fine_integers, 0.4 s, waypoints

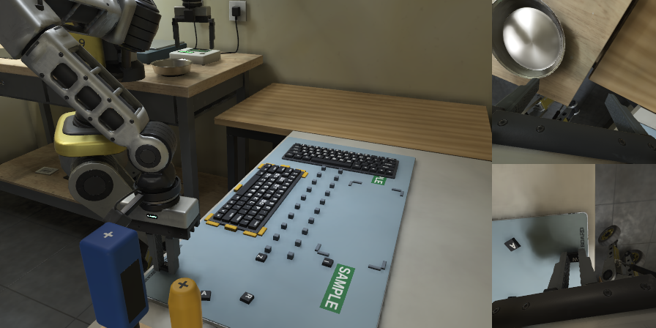R 40 -523 20, 0 0 -100, -81 58 0, 16. L 279 316 236, 0 0 -100, 87 -50 0, 110. Base. Camera -3 -1070 452, 29 86 -43, 95 -32 0
3980,-52279,2001,-14340,27938,-10,1593,27862,31623,23562,-27158,-15761,34,11000,0,0,0

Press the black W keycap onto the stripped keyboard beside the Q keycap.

5898,-50807,3936,-12809,28667,0,1497,27864,31603,23577,-27156,-15758,30,11000,-5,0,-1
